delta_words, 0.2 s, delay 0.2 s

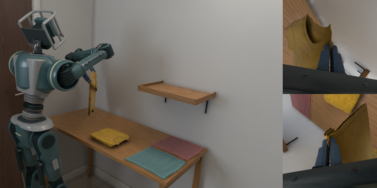R -343 353 1654, 63 77 7, -78 63 6, 4. L -397 351 2085, 63 77 10, 76 -64 9, 4. Base. Camera 754, 2 24 97, 100 -8 0

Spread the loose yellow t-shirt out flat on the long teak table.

R right 18 down 3 away 11 tipaway 1 ccw 2 tipright 1 close 2 L left 5 down 3 away 10 ccw 3 tipright 1 close 2 B500500500
